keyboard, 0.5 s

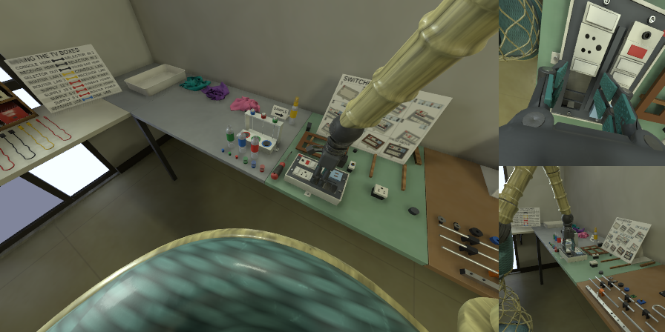R 277 531 385, 0 100 0, 53 0 85, 56. Base. Camera 602, 0 77 63, 100 0 0

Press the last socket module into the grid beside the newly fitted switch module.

> d93 r4 s17
